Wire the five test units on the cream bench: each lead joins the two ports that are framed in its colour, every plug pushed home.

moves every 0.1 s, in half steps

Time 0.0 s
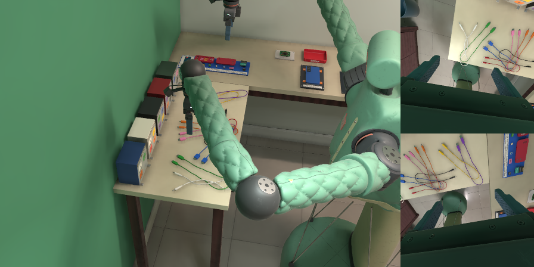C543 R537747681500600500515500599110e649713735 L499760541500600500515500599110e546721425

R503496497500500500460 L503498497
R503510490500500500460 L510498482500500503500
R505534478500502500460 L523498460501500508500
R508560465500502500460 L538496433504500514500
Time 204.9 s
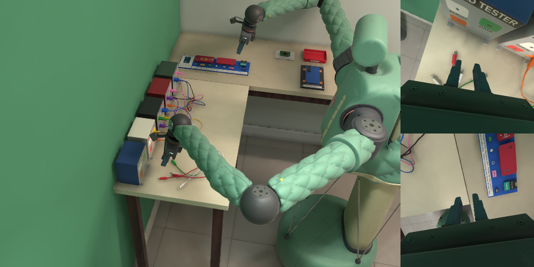C543 R553794717474596504518500598023e670752787 L468826551467594500499500600026e553756445

L504548451
L501542477500496500500
L501524496
hold
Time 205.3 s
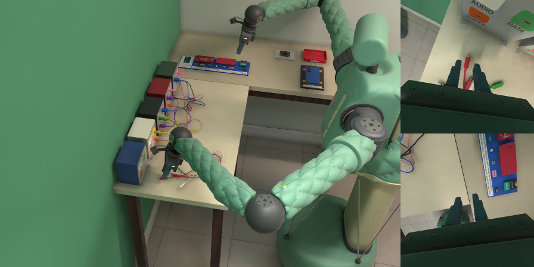C543 R553794717474597504518500598023e670752787 L469834545466594499496500600026e556760441

hold
L503496497
L503500497
L500514497500500503500
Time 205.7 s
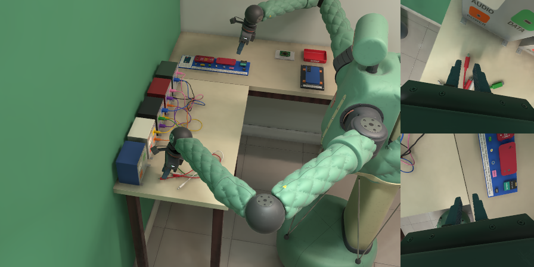C543 R553794717474596504518500598023e670752787 L469835545466594498495500600026e556760441

L497528497
L500530497
L501522498
hold
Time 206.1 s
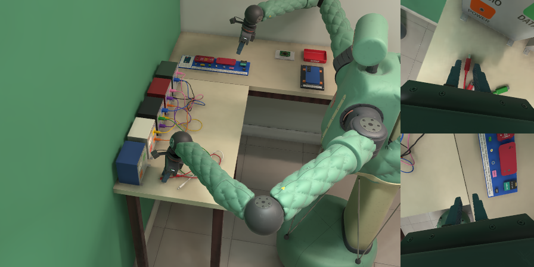C543 R553794717474597504518500598023e670752787 L468840545465594498495500600026e556763442

hold
L501498498
L501498498500500500474
hold
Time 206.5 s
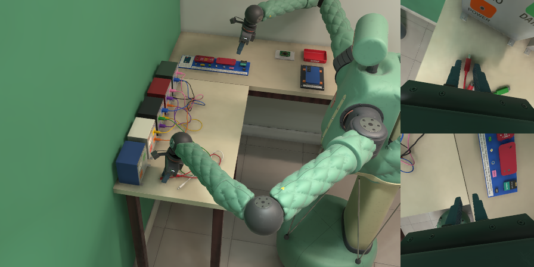C543 R553794717474597504518500598023e670752787 L468841545465594498495500600026e556763442

hold
hold
hold
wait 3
L503476505
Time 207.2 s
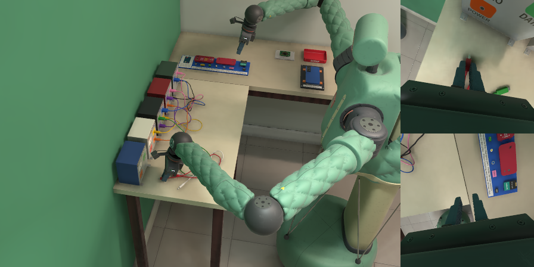C543 R553794717474597504518500598023e670752787 L468841545465594498495500600010e556763442

L506454521
L510450547500508500500e474478531
Re488498498 L512460573500516500500e463480544
L513476587500522500500e458488553
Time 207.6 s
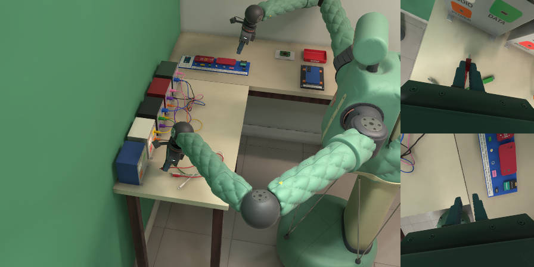C543 R553794717474597504518500598023e670752787 L470833552465594500499500600010e552758446

L512492591501522498500e455502559
L507492592501520498500e454500564
L498500587500518500500e453506568
L473502569502512501500e456508568
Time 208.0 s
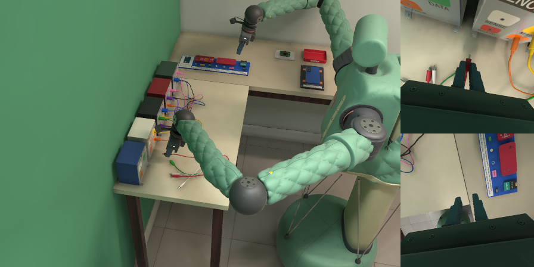C543 R553795717474597504518500598023e670753787 L471832573466594505516500599010e543758458

L451506543
L449506520
L461498506
L480496499
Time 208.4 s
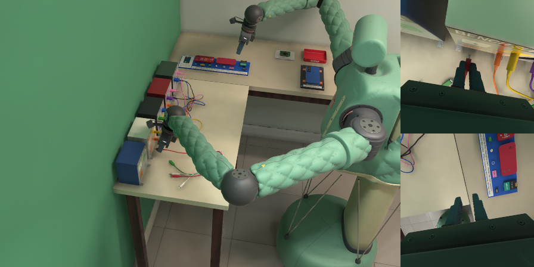C543 R553794717474597504518500598023e670753787 L462833579467594506517500598010e539759466

hold
hold
L501498498
hold
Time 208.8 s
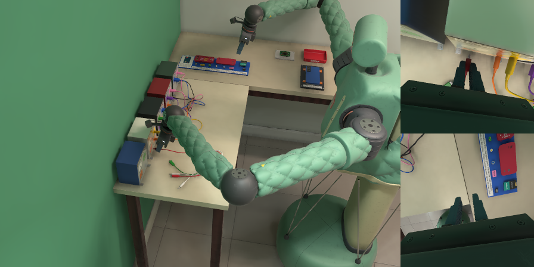C543 R553794717474596504518500598023e670753787 L460833580466594506518500598010e538759466

hold
hold
L500498497
L494498498498500499500
L490498499
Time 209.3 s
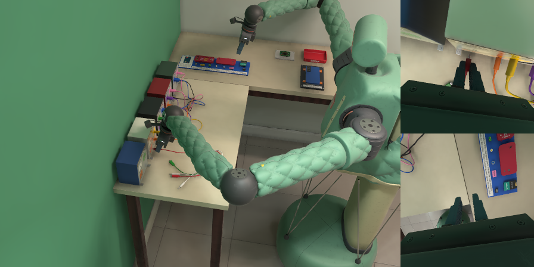C543 R553794717474597504518500598023e670753787 L460833579467594506518500598010e538759467

L490496502
L492496501
L490496499
L488498498
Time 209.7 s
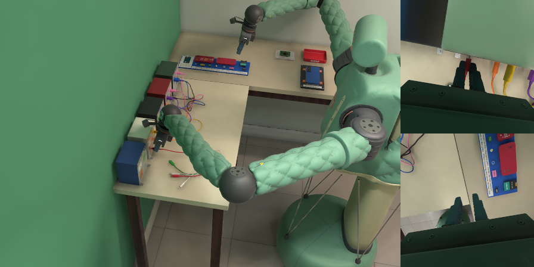C543 R553794717474597504518500598023e670753787 L458833580467594506518500598010e537759468

L484498500
L484500500
L482500500
L477500502
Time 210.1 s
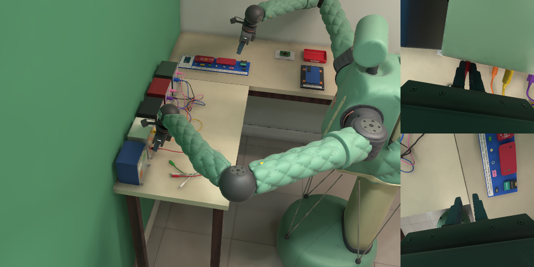C543 R553794717474596504518500598023e670753787 L457833580469595505518500598010e537759469

L500500497502500501500
L503500497502500504500
hold
hold
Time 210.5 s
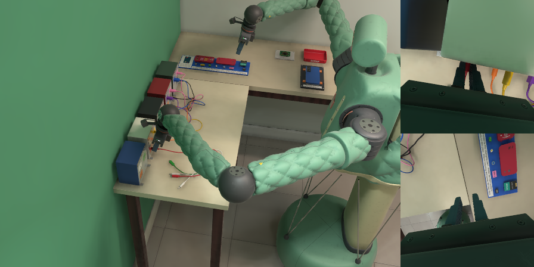C543 R552795717474597504518500598023e670753787 L456833580467594505517500598010e537759469

L503498500500500500500
hold
L501498498
L498498499500500503500
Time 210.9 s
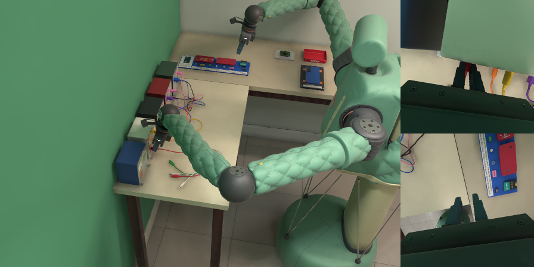C543 R553794717474597504518500598023e670753787 L456833580467594505517500599010e537759469

L493498499
L489498501
L483498501
L479498503
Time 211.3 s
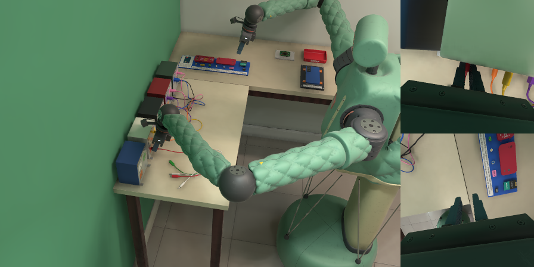C543 R553794717474596504518500598023e670753787 L456833580468594505517501599010e537760470

L476500503503502505500
L472500502
L498500499500500500500
L501498498500498503500
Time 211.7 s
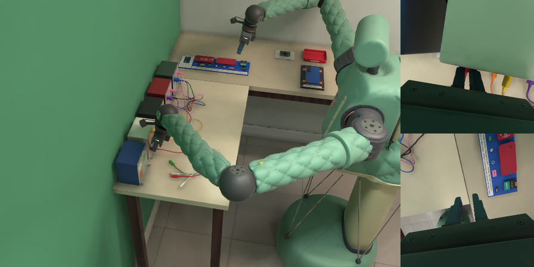C543 R553794717474596504518500598023e670753787 L456833580469595505518501598010e536760470

hold
hold
hold
hold
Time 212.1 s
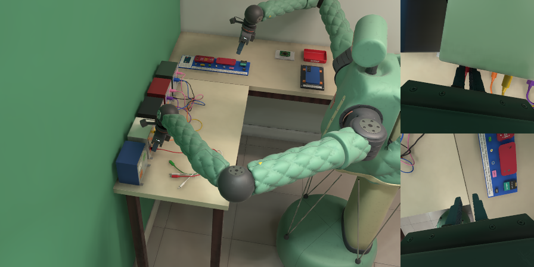C543 R553794717474597504518500598023e670753787 L456833580468595505517501599010e536760470

L500496500502502504500
hold
L501496498
L504496498
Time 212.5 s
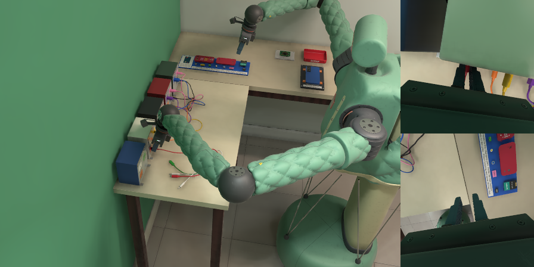C543 R553794717474597504518500598023e670753787 L456833580466594505517501598010e537760469

hold
hold
L503496497
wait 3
L503496497500500500515
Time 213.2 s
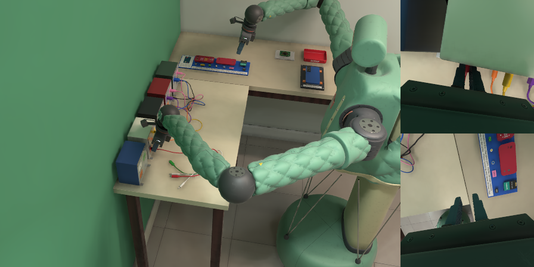C543 R553794717474597504518500598023e670753787 L456833580466594506518500598010e537760469

hold
hold
hold
L501492498
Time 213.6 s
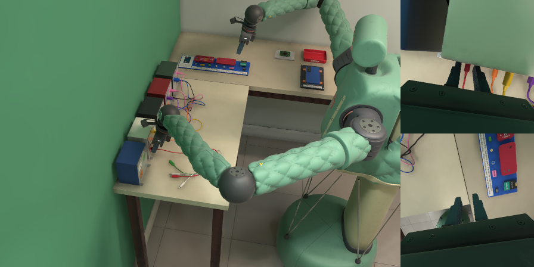C543 R553794717474596504518500598023e670753787 L456833580466594506518501598025e537760468

L507476498
L516466487503498500500
L531468466
L545480444500498500492
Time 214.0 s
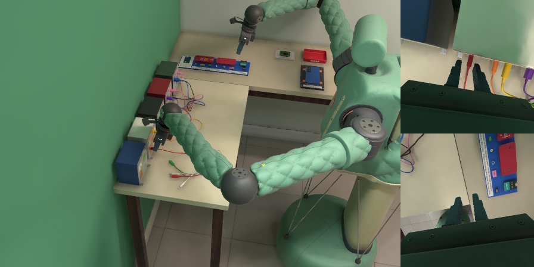C543 R553795717474597504518500598023e670753787 L459828577466594506517500599025e540758464

L556494427500498500500
L561506421500496500500
L564514418
L560514422500496500500e548508436
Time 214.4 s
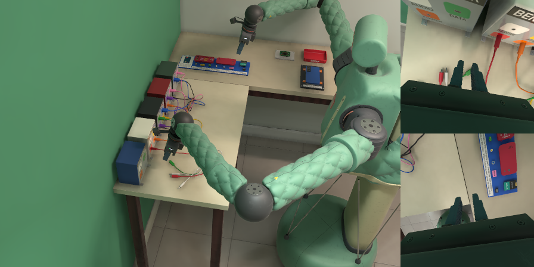C543 R553794717474596504518500598023e670753787 L471829562466594505515500599017e550759449

L556514430e548506443
L549516439501496498500
L534524456
L519516474
